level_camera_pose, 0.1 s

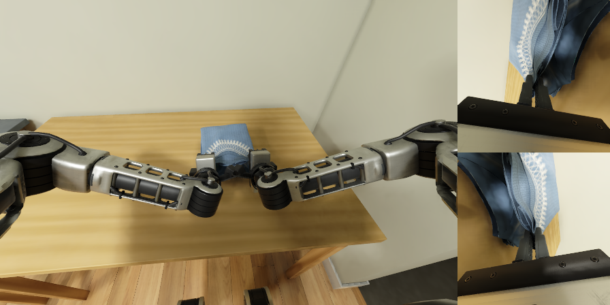R 74 398 371, -9 47 88, -5 -88 47, 7. L -65 397 355, -8 47 88, 5 88 -47, 7. Base. Head -7 45. Camera 1252, 0 70 71, 100 0 0
R519599343491547588495412547007 L484599339492547588505588453007 B500500500 E500500

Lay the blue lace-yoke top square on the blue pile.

R519601342490546588495411546007 L484601338491545589505589455007
